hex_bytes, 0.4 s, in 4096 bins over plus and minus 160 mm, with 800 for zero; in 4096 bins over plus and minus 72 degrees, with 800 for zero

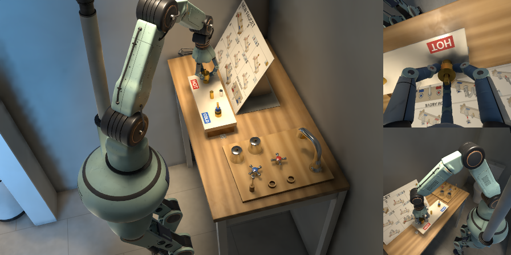R -50 1218 1366, 0 100 0, 55 0 83, 28, tips 0 -22 146, 19 10 146, -20 11 146. Base. Camera 1323, -7 75 66, 100 9 0

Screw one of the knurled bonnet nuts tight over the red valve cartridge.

800808802803801DA8E83800800800800800800800800800800800800
